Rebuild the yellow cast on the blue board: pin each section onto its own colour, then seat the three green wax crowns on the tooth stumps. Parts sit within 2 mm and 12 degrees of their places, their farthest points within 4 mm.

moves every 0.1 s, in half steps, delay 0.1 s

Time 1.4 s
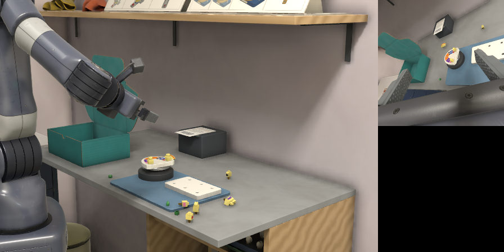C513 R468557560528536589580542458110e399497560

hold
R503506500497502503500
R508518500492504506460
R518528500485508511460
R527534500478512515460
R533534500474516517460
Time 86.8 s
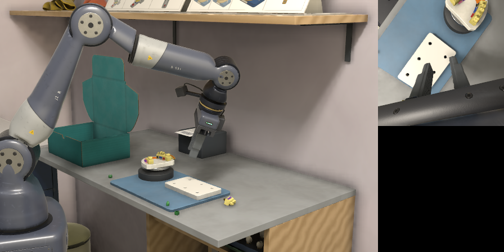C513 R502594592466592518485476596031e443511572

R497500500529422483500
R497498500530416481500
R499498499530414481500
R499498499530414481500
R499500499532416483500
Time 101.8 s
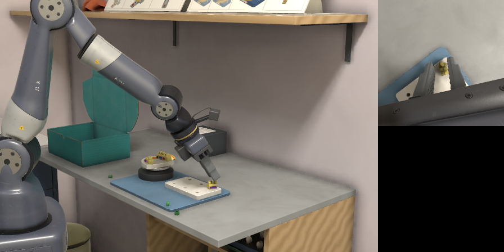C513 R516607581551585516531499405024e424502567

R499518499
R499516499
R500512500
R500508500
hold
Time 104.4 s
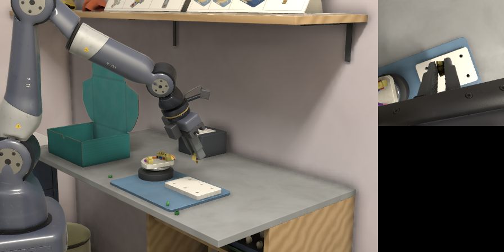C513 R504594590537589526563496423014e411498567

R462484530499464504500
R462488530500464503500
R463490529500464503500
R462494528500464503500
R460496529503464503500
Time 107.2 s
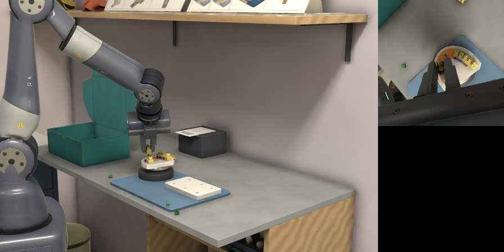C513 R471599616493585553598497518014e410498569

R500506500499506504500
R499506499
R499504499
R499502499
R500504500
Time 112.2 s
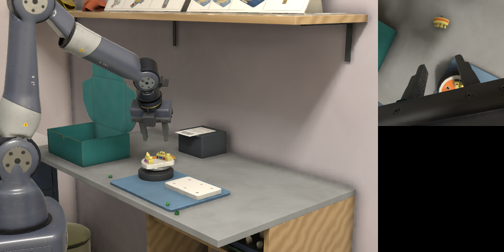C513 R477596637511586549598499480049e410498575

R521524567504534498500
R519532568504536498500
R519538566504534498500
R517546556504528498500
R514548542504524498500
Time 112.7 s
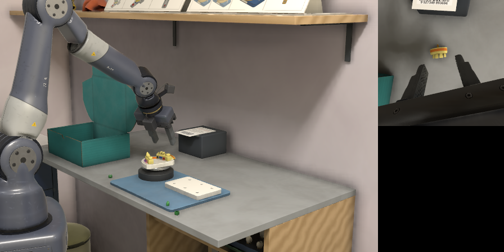C513 R483604655527585546587499450049e418502587

R507540525504516498500
R502524510
hold
R500502497
hold
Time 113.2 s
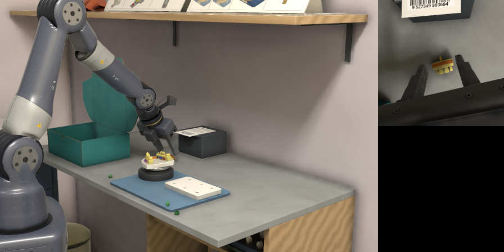C513 R484612660532583545582499443049e421505592

hold
R498504496
R498512496501502499500
R499516499
R500514500500500500500
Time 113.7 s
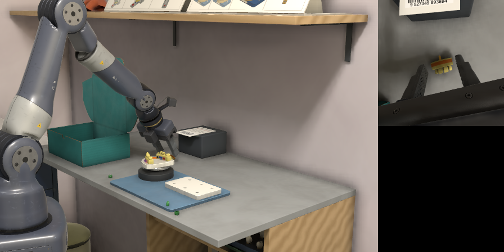C513 R484614660533583545581499442049e422506593

R501512499
R500510497
R499510499
R499506499
hold
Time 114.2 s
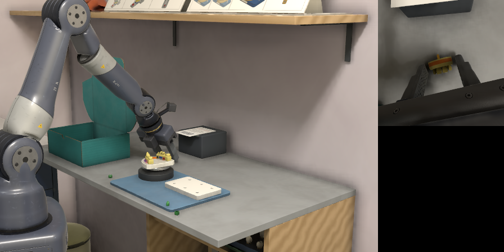C513 R484617660533583545582499442049e424507594

R500500497
R500500497500500500494
hold
R499498499500500500494
hold
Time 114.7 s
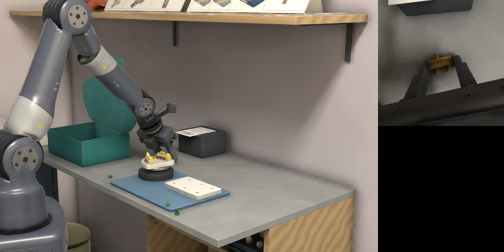C513 R484618660533583545582499442040e424507594

R499498499500500500494
hold
R501498499501500499494
hold
hold
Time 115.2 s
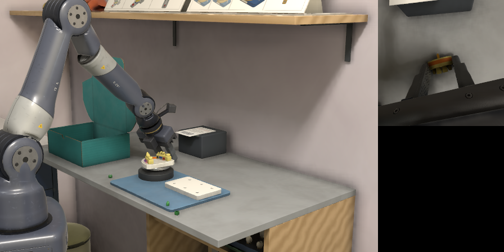C513 R484617660533583545582499442039e424507594

hold
R498488496499500501500
R501478490496498502500
R508468473486494498500
R516462455474490496500
R520466445467490495500
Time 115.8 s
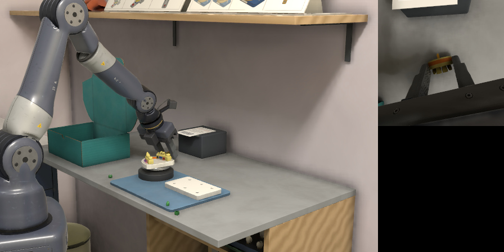C513 R485612656532586540583494445039e421504590

R522472442466488493500
R522480442466488496500
R522482442464488498500
R522486442464486498500
R521488441466486499500
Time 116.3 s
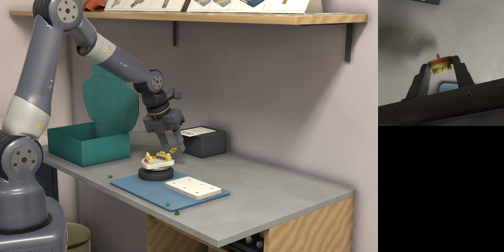C513 R492606641533593514588475460039e420503588

R520490442467488500500
R520490442466488502500
R521492444466488502500
R521494444466486502500
R521496441465486503500
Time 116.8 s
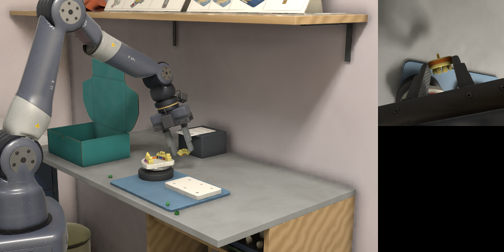C513 R497604626532594488592466480039e423505589

R521496441466488505500
R521498444466488505500
R521498444466488505500
R521498444468488506500
R521500441466488507500
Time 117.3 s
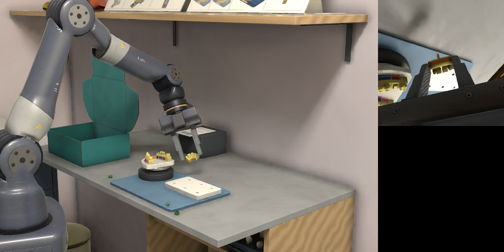C513 R503603611531587462595468502039e429507591

R521500441465488509500
R520502442465490509500
R520502442467490510500
R521504441467490510500
R522506442467490510500
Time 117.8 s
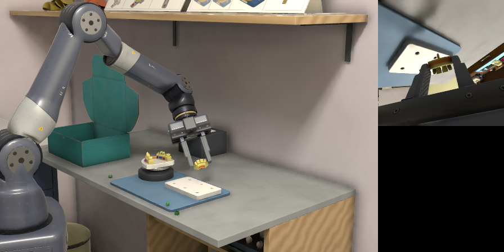C513 R509604595528574439596480520039e436512593

R521508444468492512500
R518510447471494511500
R516514452472494510500
R511514464479494508500
R507512477488496505500
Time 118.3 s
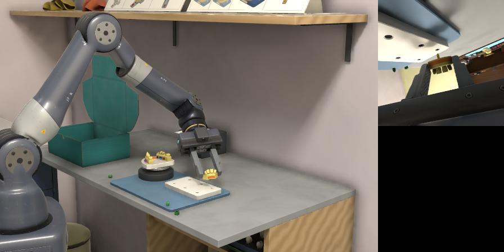C513 R515607581526558422595497530039e445518595

hold
R498502496
R497500497500500500500
R499498499
hold
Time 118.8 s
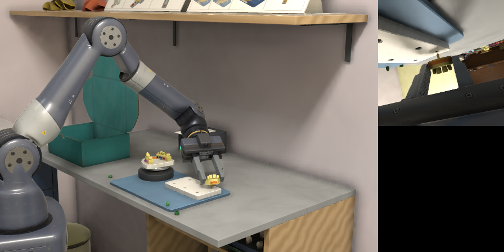C513 R515608579526555421595500531039e446519595

R499500499
R499504499499500499500
R499508499
R497508500
R499508499
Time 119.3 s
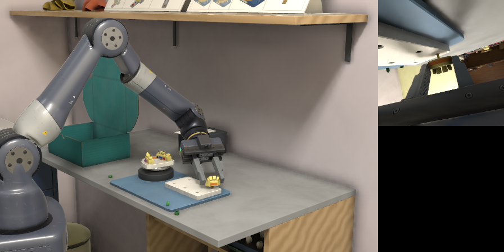C513 R515610580526554420595500531039e447520596

R499508499
R499506499
R499504499500500500510
R500502500500500500506
hold
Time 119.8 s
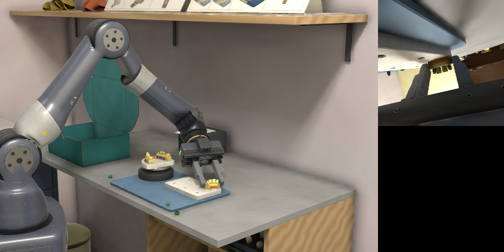C513 R515611580526554420595500531045e448521597

R499498499
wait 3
R499486499
R499472499
R499458499504494504500
R499454499508486512494
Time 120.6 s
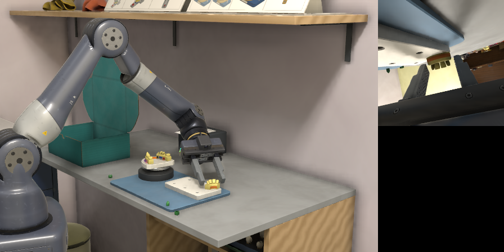C513 R515607580526555420595500532045e445518595

R499462499512480519500
R501474499514476520500
R501482499514472520494
R500488500514470520500
R500490500514468518494
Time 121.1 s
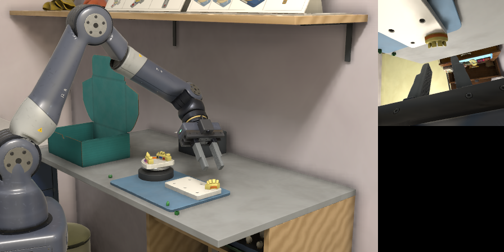C513 R516600580531568434585512552033e436510587

R499492499514468518500
R499492499512468516496
R500494500512468514500
R500496500512466514500
R500496500511464512500
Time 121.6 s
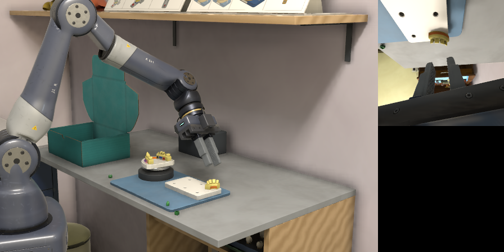C513 R516598580538580453563516576023e429505580

R500498500510464509500
R499500499510464507500
R500500500510464507500
R500500500509464505500
R500500500509464502500
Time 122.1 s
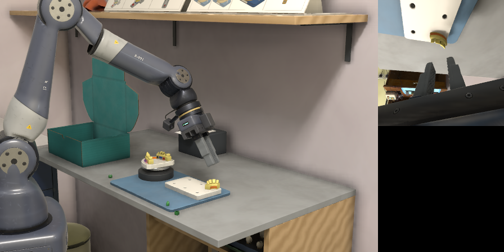C513 R516598580543586474532512594023e423502574

R500504500509462502500
R500506500508462500500
R500508500507462498500
R500508500507462495500
R500512500507464495500
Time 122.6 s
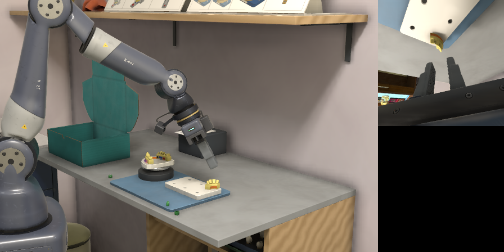C513 R516600581548588497497505600023e420500570

R499516499505466494500
R499520499505468494500
R500520500504476496500
R500520500501484496500
hold
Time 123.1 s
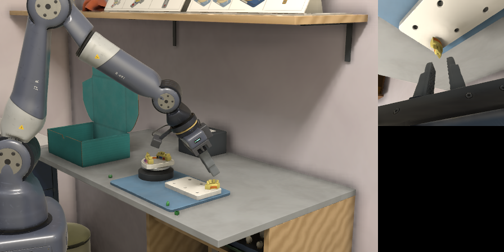C513 R516605581551585515470502595023e422501567

R499504499501498499500
hold
hold
R497504500
R497510500497500500500
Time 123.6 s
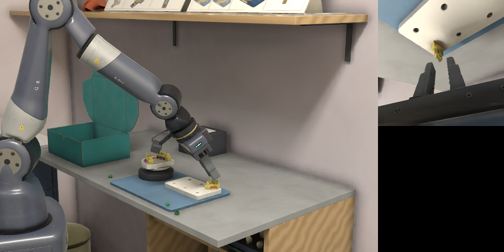C513 R516606581551584516469501595023e423501567

R499516499
R500516500
R500514500
R499512499
R499510499
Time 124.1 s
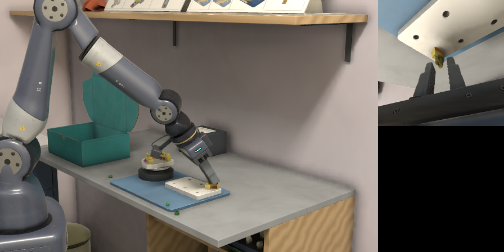C513 R516610581551585515469503595023e426502568

R499508499
hold
hold
R500498500500500500494
hold
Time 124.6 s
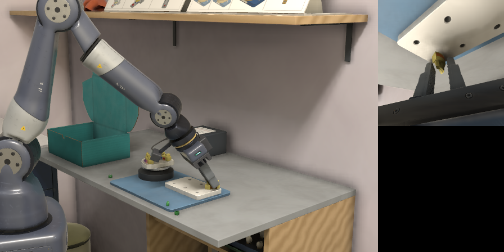C513 R516611581551585515469503595023e426503568

hold
R499500499500500500494
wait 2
R499500499500500500495
R500500500500500500495
hold
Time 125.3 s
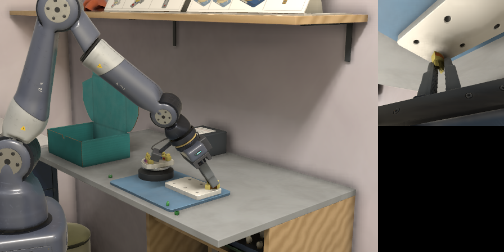C513 R516611581551585515469503595014e426503568

hold
R499500499
R499500499500500500510
R499500499500500500508
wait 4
R500492500
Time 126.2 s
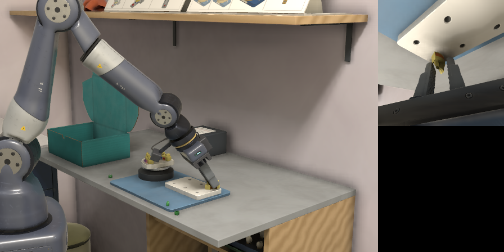C513 R516612581551585515469503595022e426503568

R500482500
R500476500
R499472499
R499474499
R501476499
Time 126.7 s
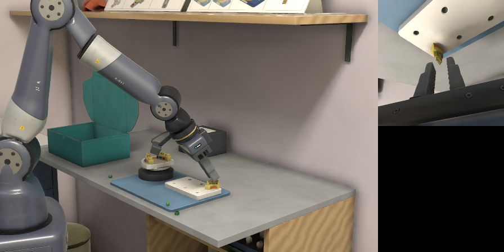C513 R516606581551585514469503595022e422501567

R500486500
hold
hold
hold
R499510499500498500500
R499520499500496500500
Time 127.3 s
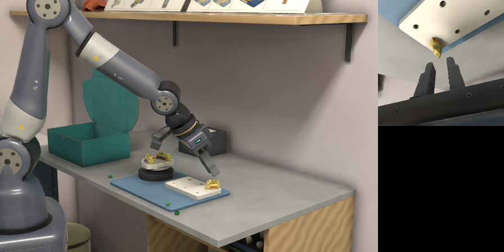C513 R516605581551585515468503595022e422501567

R500524497
R500520497
R499516499
R500514500
R500512500
